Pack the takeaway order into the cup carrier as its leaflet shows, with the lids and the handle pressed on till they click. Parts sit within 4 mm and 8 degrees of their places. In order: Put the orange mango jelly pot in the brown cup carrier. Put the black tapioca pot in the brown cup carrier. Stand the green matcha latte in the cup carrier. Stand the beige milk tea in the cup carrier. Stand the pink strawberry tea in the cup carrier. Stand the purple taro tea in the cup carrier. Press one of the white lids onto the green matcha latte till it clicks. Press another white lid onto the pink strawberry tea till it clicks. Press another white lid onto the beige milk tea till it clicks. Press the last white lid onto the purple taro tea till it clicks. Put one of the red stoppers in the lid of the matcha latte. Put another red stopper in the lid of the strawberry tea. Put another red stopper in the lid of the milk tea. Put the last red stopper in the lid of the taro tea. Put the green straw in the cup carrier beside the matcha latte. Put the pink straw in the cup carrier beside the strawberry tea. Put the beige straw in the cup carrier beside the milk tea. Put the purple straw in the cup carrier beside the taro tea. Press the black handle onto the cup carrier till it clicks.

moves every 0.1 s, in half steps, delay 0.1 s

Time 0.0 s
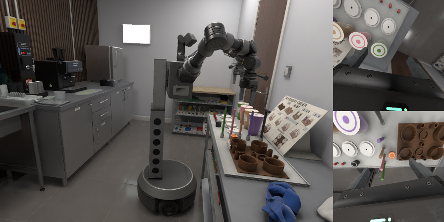C516 R616554506500600500506500400110e558471489 L648543628500600500494500600110e596460672

hold
R500496500 L500496500
R500488500e500488500 L500488500e500488500
R500476500e500476500 L500476500e500476500
R498466501e500466500 L498466501e501464502
R498456501e500458500 L498456501e500458500
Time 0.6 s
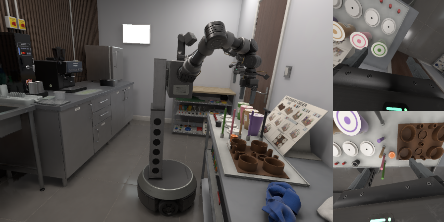C516 R616551506500600500506500400110e558468489 L648541628500600500494500600110e596457671

R498446501e499450503 L499446503e497452499
R500444500e497448504 L501444502e496450500
R500452500e499454503 L500452500e497454499
R500456500e500456500 L500456500e500456500
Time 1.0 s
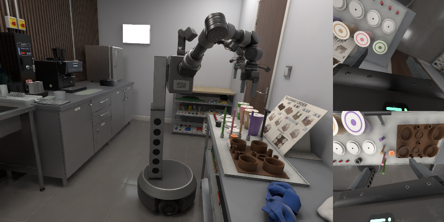C516 R616541506500600500506500400110e557459490 L648531628500600500494500600110e595448671

R500456500e500456500 L500458500e500456500
R500454500e500456500 L500456500e500456500
R499458503e502458499 L498458501e500458500
R499456503e500458500 L498456501e500456500
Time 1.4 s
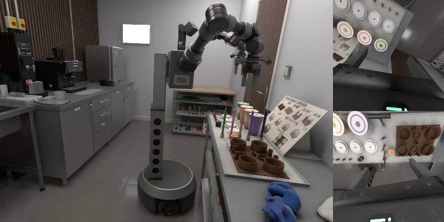C516 R616532506500600500506500400110e557450490 L648521628500600500494500600110e595439671

R500460500e502458499 L500458500e501458502
R500458500e500458500 L500458500e503458501
R500458500e500456500 L500458500e500456500
R500454500e500456500 L501454502e498456501
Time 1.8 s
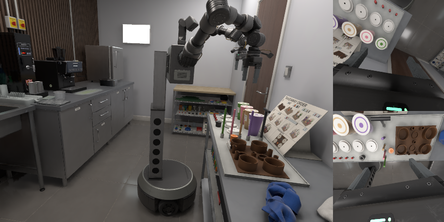C516 R616522506500600500506500400110e557439490 L648511628500600500494500600110e595428671

R500454500e500456500 L501454502e500456500
R498456501e500456500 L498456501e500456500
R498456501e500456500 L498458501e500456500
R500456500e500456500 L500456500e500456500
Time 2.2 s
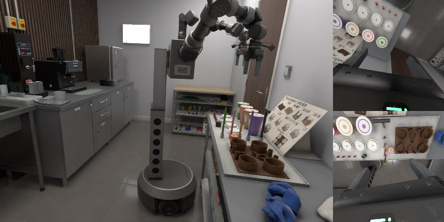C516 R616514506500600500506500400110e557432490 L648503628500600500494500600110e595421671

R501458502e502458499 L500458500e503458501
R501466502e503462496 L500466500e505460502
R500474500e503470496 L501476502e505468502
L501488502
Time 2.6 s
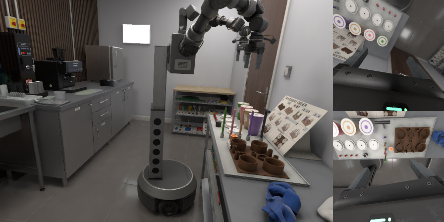C516 R616505507500600500506500400110e558422489 L648494628500600500494500600110e596411672

hold
hold
hold
hold
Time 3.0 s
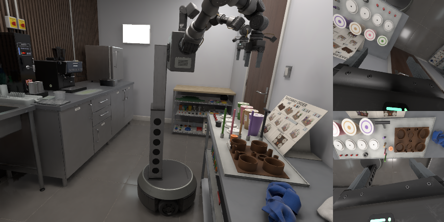C516 R616504506500600500506500400110e558421489 L648494628500600500494500600110e596410672

L498498501
B500500496
B499500490
B499500483
B498500476
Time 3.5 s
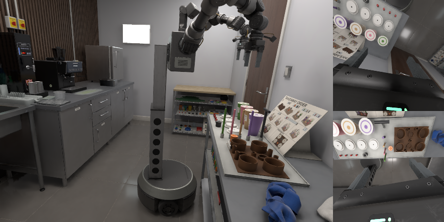C516 R615504505500600500505500400110e556421489 L648494626500600500496500600110e596410671

R496498497 L498498496 B498500470
B497500465
B497500459
R498500501 B496500453
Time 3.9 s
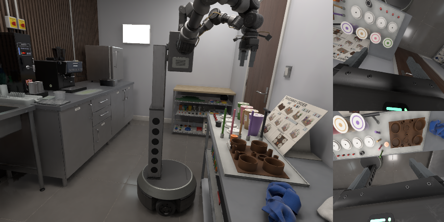C516 R603504497500600500496500400110e543421486 L646494615500600500504500600110e598410664

B496500447
R497500499 L497498499 B496500442
L496498497 B496500438
R497500499 B495500434
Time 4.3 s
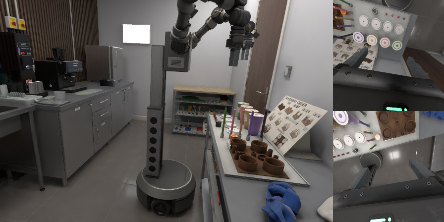C516 R580504486500600500481500402110e519421483 L641494595500600500519500598110e601410651

B494500430
R496498502 B494500426
B494500423
B494500420
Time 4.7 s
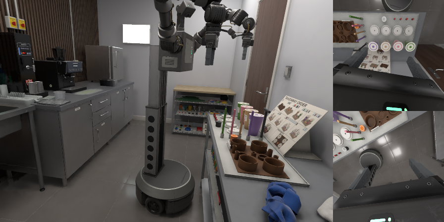C516 R542504475500600500459500409110e478421488 L627494567500600500541500591110e600410628

B494500417
B494501415
L500500500 B493501413
B493501413
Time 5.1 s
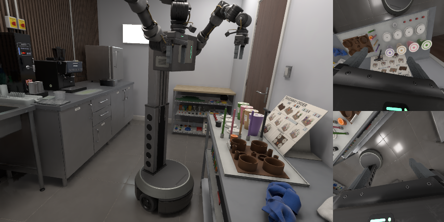C516 R506504473500600500440500420110e450421497 L609494545500600500560500580110e597410612

B493501412
B493501412
B493501413
B494501414
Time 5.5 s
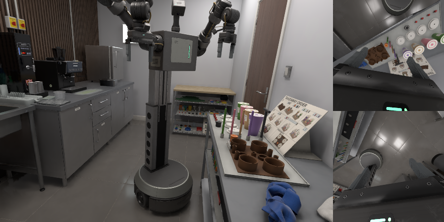C516 R463504481500600500422500438110e416421519 L581494524500600500578500562110e587410592

B494501417
B494501418
B494501421
B494501424
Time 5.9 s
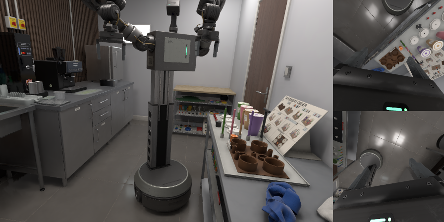C516 R421504501500600500407500462110e383421555 L546494510500600500593500538110e569410572

B494501427
B495501430
B496501435
L503500501 B496501439
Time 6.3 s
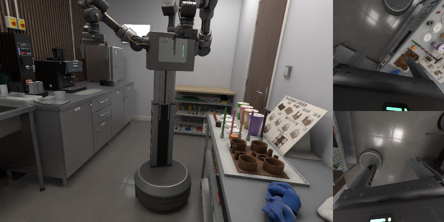C516 R396504522500600500402500480110e371421577 L521493507500600500598500520110e557410565

R504500498 L504500500 B496500444
B496500449
B496500455
B497500460
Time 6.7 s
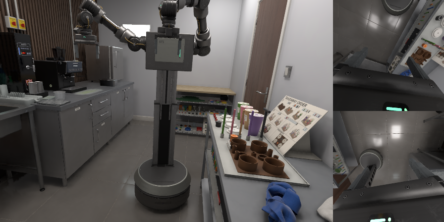C516 R378504543500600500400500497110e363421602 L499494508500600500600500503110e544410559

R502498499 B498500466
B498500472
B498500479
R504500498 L504500498 B499500485
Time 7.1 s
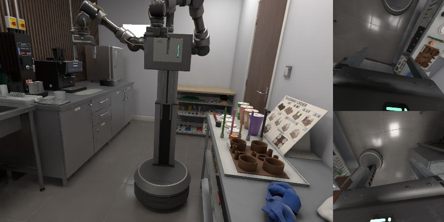C516 R369504558500600500400500508110e360421618 L485493510500600500600500492110e535410556

L504500500 B500500491
R504498498 L504500500 B501500496
B505500499
B512500499
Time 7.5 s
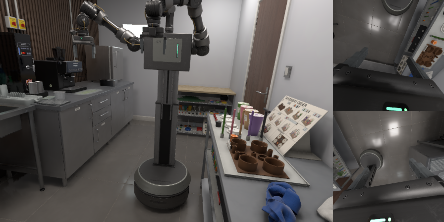C516 R367504563500600500401500511110e359421623 L481493511500600500599500489110e533410555

B520500497
B527500495
B533500494
B540500493
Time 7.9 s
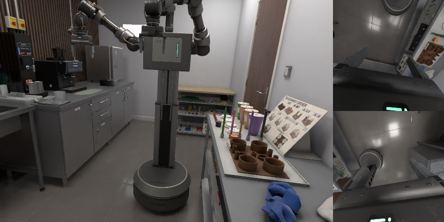C516 R366504556500600500401500511110e359421616 L480493504500600500599500489110e532410548

B546500491
B551500491
B557500490
B561499490
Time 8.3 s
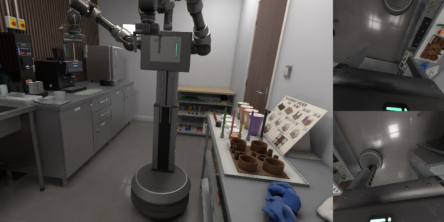C516 R362504540500600500401500513110e356421600 L475493486500600500599500487110e528410528

B565499489
R498502496 B568499491
B571499491
B573499489
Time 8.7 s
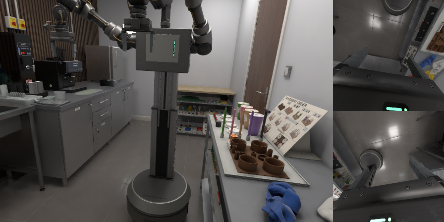C516 R356504517500600500401500516110e352421577 L467494459500600500599500484110e521410501

B572499490
B573499490
B573499489
B572499489
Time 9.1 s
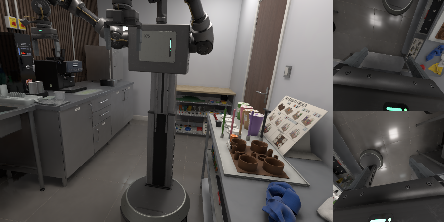C516 R348504490500600500402500519110e346421551 L458494429500600500598500481110e513410469

B571499490
B568500491
B564500491
B561500491
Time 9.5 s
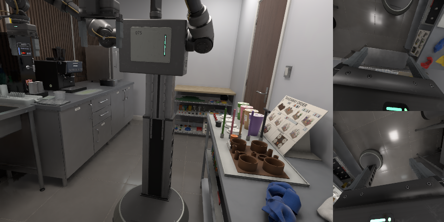C516 R340504465500600500403500522110e339421526 L447494401500600500597500478110e504410439

B557500490
B551500492
B545500492
B539500494
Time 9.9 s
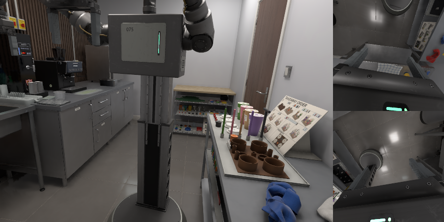C516 R332504445500600500403500525110e334421506 L438494378500600500597500475110e496410415

B533500494
B526500495
B518500497
B511500499
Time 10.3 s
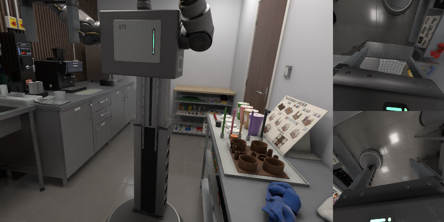C516 R327504433500600500404500526110e330421493 L432494364500600500596500473110e490410399

hold
B501500505
B500500512
B500500521
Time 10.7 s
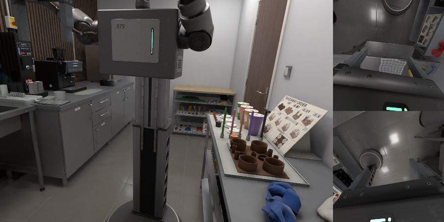C516 R327504431500600500404500526110e329421492 L432494363500600500596500473110e490410398

B500500528
R503500494 L503502494 B500500534
B500500541
B500500548
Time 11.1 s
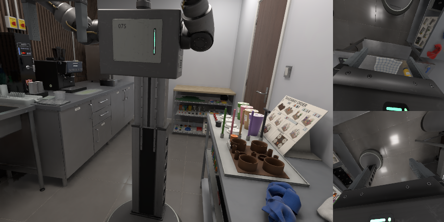C516 R331504420500600500402500519110e329421481 L441494359500600500598500481110e497410399

R503498501 L504498503 B500500553
B499500559
B499500564
B500500569
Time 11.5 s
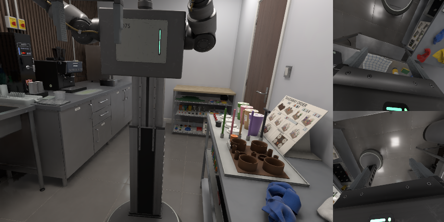C516 R344504399500600500400500504110e332421458 L462493356500600500600500496110e510410404

B501500573
R502500499 L503500501 B500500578
B500500580
R503498501 B500500583
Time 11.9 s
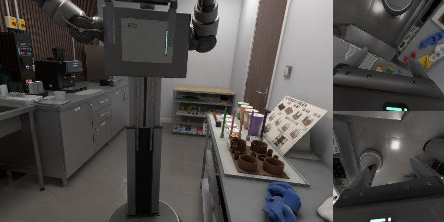C516 R366504373500600500402500482110e342421428 L490494356500600500598500518110e527410413

B500500585
B499500586
L503500501 B500500586
B500500586
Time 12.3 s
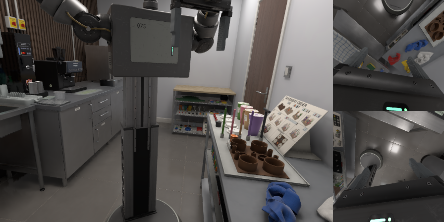C516 R398504349500600500409500459110e360421397 L522494364500600500591500541110e544410428

B500500584
B500500583
B500500582
B500500578
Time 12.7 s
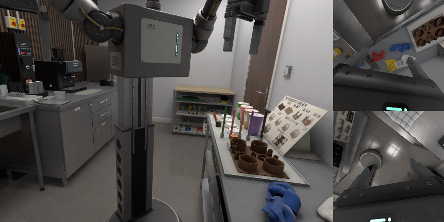C516 R435504334500600500422500437110e387421371 L552494379500600500578500563110e557410447

B500500574
L498498501 B500500569
B500500564
B500500560
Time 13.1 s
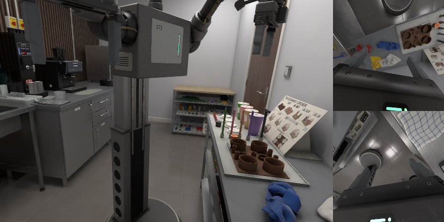C516 R473504329500600500440500420110e421421352 L576494401500600500560500580110e564410470

B500500554
R498500501 B499500548
L497500499 B500500542
B500500534
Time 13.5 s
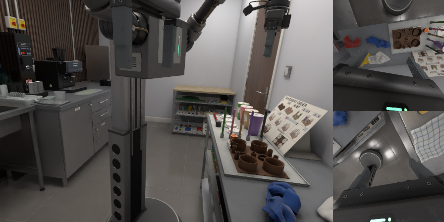C516 R496504330500600500452500412110e437421346 L587494416500600500548500588110e565410481

R497500499 B500500527
R497500499 B500500520
B500500513
R496500500 L499500498
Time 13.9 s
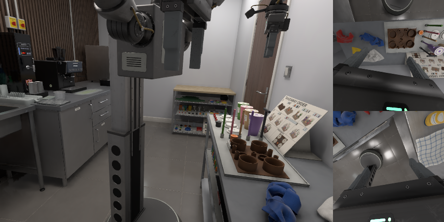C516 R509504332500600500460500409110e449421343 L592494426500600500541500591110e566410489

hold
hold
hold
hold
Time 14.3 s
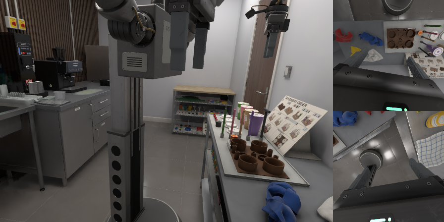C516 R510504333500600500460500408110e450421343 L593494427500600500540500592110e565410489

hold
hold
L501500502500498500500
L503504505500492500500
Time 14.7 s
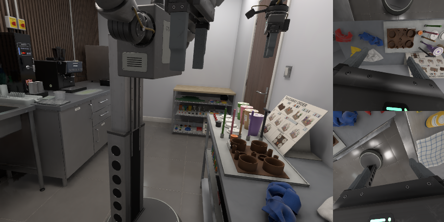C516 R510504333500600500460500408110e450421343 L593494427500600500540500592110e565410489

L507508510498484501500
L513512516498476501500
L520516521499468503500
L523522526497458504500
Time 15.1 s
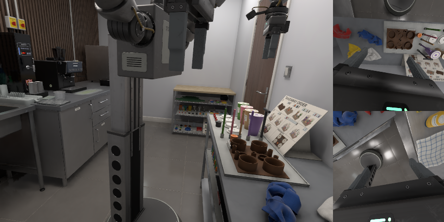C516 R509504332500600500460500408110e450421343 L594495428500600499530501595110e568411491

L525526530497450504500e536510529
L526530536499442503500e539512534
L530534543499436503500e543514538
L530538547499430503500e549520544
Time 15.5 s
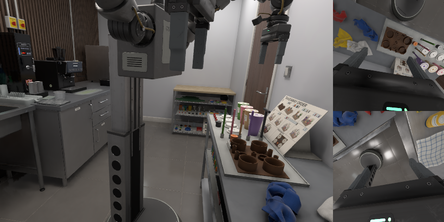C516 R509504333500600500460500408110e450421343 L600501435498600498491502600110e578414498

L531544554500426504500e551524550
L531546558501422506500e552530551
L531550563501416506500e553532556
L528552565501414506500
